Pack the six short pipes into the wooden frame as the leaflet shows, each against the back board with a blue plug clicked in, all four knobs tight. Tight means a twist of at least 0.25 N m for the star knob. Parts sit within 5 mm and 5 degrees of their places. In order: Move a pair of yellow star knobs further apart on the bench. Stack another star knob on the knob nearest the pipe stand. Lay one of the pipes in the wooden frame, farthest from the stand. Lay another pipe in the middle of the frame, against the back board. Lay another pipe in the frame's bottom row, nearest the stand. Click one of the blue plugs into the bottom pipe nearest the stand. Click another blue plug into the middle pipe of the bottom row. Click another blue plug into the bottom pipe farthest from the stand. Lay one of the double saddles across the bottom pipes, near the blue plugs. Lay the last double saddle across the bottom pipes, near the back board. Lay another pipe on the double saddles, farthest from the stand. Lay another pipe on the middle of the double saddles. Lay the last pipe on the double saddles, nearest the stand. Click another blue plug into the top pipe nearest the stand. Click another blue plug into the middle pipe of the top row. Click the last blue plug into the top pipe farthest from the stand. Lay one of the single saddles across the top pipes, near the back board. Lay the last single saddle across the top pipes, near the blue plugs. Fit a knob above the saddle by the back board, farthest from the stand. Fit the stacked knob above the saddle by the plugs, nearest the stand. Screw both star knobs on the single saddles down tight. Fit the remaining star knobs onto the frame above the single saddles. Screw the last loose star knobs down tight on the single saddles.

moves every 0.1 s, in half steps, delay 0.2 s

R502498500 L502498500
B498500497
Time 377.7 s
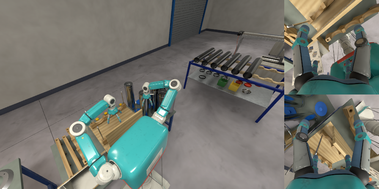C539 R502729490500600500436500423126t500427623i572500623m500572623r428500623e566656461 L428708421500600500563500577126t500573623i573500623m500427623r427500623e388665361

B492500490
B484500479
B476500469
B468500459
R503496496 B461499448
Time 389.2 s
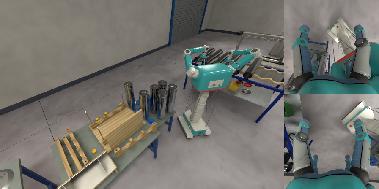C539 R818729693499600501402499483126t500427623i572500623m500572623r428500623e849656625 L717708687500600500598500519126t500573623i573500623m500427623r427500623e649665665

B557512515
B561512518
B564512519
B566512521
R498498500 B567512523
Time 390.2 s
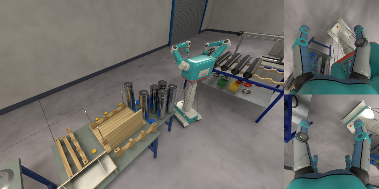C539 R766729785499600500411500455126t500427623i572500623m500572623r428500623e813656733 L671708751500600500589500546126t500573623i573500623m500427623r427500623e611665711

B571514523
B569515524
B568515523
B567516521
B564516520
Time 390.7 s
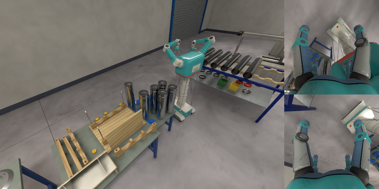C539 R725729830499600500420499440126t500427623i572500623m500572623r428500623e780656787 L637708780500600500580500561126t500573623i573500623m500427623r427500623e585665731

B562516519
R504496498 B560517516
B557517514
B553518512
B550518510
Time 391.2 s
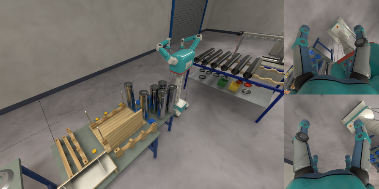C539 R680729866499600500430500428126t500427623i572500623m500572623r428500623e744656829 L601708803500600500569500573126t500573623i573500623m500427623r427500623e559665745

R500496496 B547519507
B543519505
R502498498 B539519502
B535520499
B530520496
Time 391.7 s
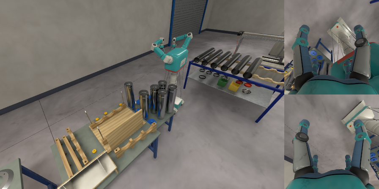C539 R650729884499600500437500422126t500427623i572500623m500572623r428500623e715656856 L578708813501600500561500579126t500573623i573500623m500427623r427500623e540665752

B525520493
B521521490
B516521487
R504498498 B511522484
hold
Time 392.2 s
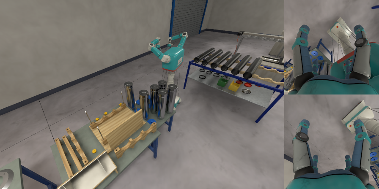C539 R634729892500600500441500419126t500427623i572500623m500572623r428500623e700656867 L565708818501600500558500582126t500573623i573500623m500427623r427500623e531665755

R506496497 B507521488
B511520502
B517520503
B522519499
B527519497
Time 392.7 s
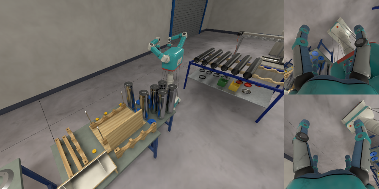C539 R629729893499600500443500418126t500427623i572500623m500572623r428500623e695656870 L561708818500600500556500583126t500573623i573500623m500427623r427500623e527665756

R504498500 B533519497
B538519499
B543519503
B548519507
B552519510
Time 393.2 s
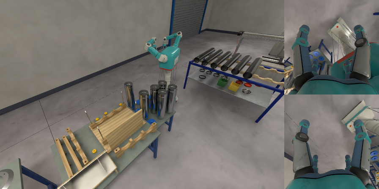C539 R604729903499600500449500414126t500427623i572500623m500572623r428500623e672656885 L542708823500600500550500587126t500573623i573500623m500427623r427500623e513665758

B556519511
L498498498 B560519513
B564519516
B567518519
R500498500 L500498502 B570518520
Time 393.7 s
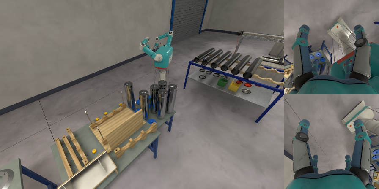C539 R561729916499600500460500408126t500427623i572500623m500572623r428500623e630656906 L510708829500600500539500592126t500573623i573500623m500427623r427500623e488665760

R500498498 L500498500 B572518521
B574518522
B575519523
L500498498 B576519524
B577519524
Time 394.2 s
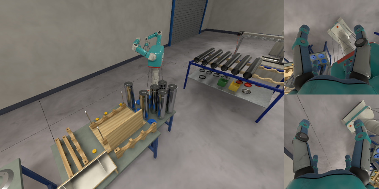C539 R498729924499600500477500403126t500427623i572500623m500572623r428500623e574656925 L463708830500600500522500598126t500573623i573500623m500427623r427500623e457665759

B578519524
B577519524
B576519524
B575519523
B573519522
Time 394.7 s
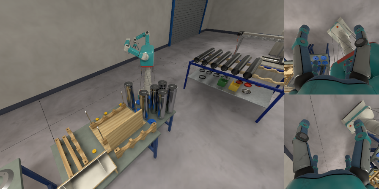C539 R436729922500600500494499400126t500427623i572500623m500572623r428500623e511656936 L417708822500600500505500600126t500573623i573500623m500427623r427500623e424665752

B571520520
B569520519
B567520518
B563520516
B559520513
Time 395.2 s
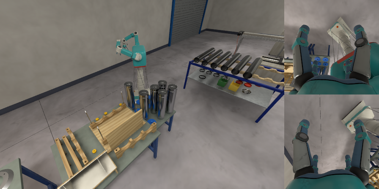C539 R380729911500600499509500400126t500427623i572500623m500572623r428500623e451656936 L377708810500600500490500599126t500573623i573500623m500427623r427500623e395665740

B556521511
B552521509
B547521506
B542521503
B537522501
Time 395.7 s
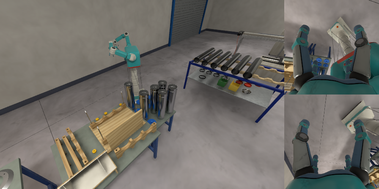C539 R339730896500600500521500402126t500427623i572500623m500572623r428500623e405656930 L348708796500600500478500598126t500573623i573500623m500427623r427500623e373665729

B532522498
R504496501 B527523495
B521523492
B516524488
B510524485
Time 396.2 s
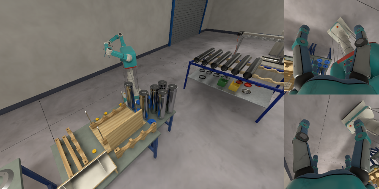C539 R317729887500600500527500404126t500427623i572500623m500572623r428500623e379656924 L333708787500600500471500596126t500573623i573500623m500427623r427500623e361665721

B504524482
hold
hold
hold
hold
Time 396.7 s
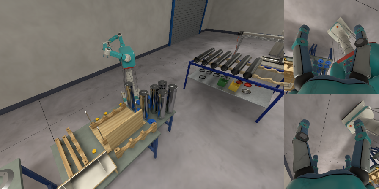C539 R318729889500600499525500403126t500427623i572500623m500572623r428500623e379656923 L331708789500600500474500597126t500573623i573500623m500427623r427500623e356665721

hold
hold
B500500500
B502500501
B505500506
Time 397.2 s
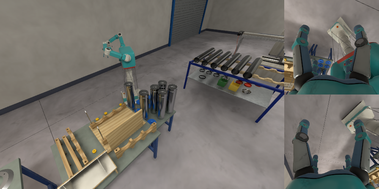C539 R319729889500600499524500403126t500427623i572500623m500572623r428500623e379656924 L331708789500600500475500597126t500573623i573500623m500427623r427500623e356665722

B511500511
B519501512
B526501512
B533501511
B539501514
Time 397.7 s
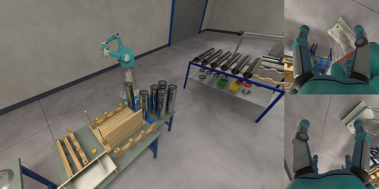C539 R302729880500600499530500405126t500427623i572500623m500572623r428500623e364656919 L321708780500600500469500595126t500573623i573500623m500427623r427500623e351665716

B545501517
B551502519
B555502523
R498498498 B560502525
B563503526
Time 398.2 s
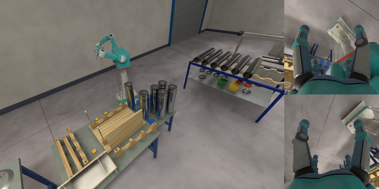C539 R271729861500600499539500408126t500427623i572500623m500572623r428500623e326656905 L299708764500600500459500591126t500573623i573500623m500427623r427500623e335665701

L500498498 B566503527
B568504528
B569504528
R500498498 B570504526
B570505525
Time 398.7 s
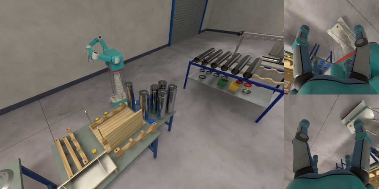C539 R223729822500600499554500416126t500427623i572500623m500572623r428500623e275656877 L267708731500600500445500583126t500573623i573500623m500427623r427500623e315665678

B569505525
B567506523
B565506521
B562507516
R502498502 B559507513
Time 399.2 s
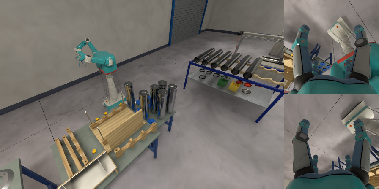C539 R185729779500600499567500426126t500427623i572500623m500572623r428500623e226656842 L243708696500600500432500573126t500573623i573500623m500427623r427500623e298665651

B555507511
B550508508
B545508504
B540508501
B534509498
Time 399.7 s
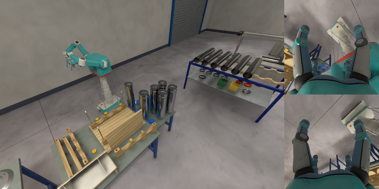C539 R162730747500600499574500433126t500427623i572500623m500572623r428500623e194656810 L229708670500600501425500566126t500573623i573500623m500427623r427500623e288665629

B527509494
B520510490
B514510486
R503496506 L503496506 B508510486
hold
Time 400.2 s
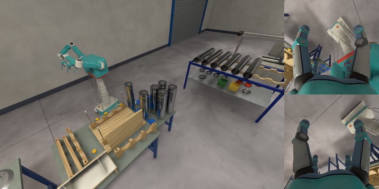C539 R152729731500600499577500436126t500427623i572500623m500572623r428500623e181656796 L222708658500600500422500563126t500573623i573500623m500427623r427500623e283665619

hold
hold
hold
hold
hold
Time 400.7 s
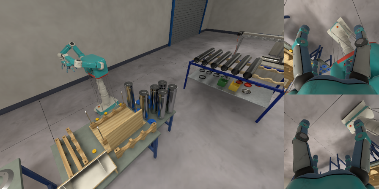C539 R153729734500600499576500435126t500427623i572500623m500572623r428500623e183656797 L221708659500600500423500564126t500573623i573500623m500427623r427500623e280665619

hold
B501500502
B506500512
B514500528
R497498492 B521501543
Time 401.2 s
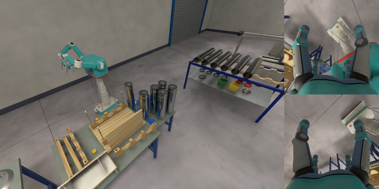C539 R152729732500600499576499436126t500427623i572500623m500572623r428500623e181656795 L221708658500600500423500563126t500573623i573500623m500427623r427500623e281665618

L499500492 B526501552
L500498498 B529501558
B531503556
B529505550
R502498498 B525506539
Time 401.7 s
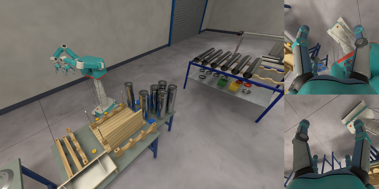C539 R142729684500600499590499457126t500427623i572500623m500572623r428500623e157656758 L228708630500600500409500542126t500573623i573500623m500427623r427500623e294665607

B519507522
B512509502
R501496510 B507510495
R503494510 B508510501
L500498502 B514510512
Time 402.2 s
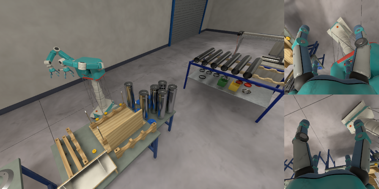C539 R141729666500600500594500465126t500427623i572500623m500572623r428500623e147656736 L231708620500600500406500534126t500573623i573500623m500427623r427500623e300665602

B521510523
R501500490 L501500490 B528509525
B535509530
B540510535
B544511543
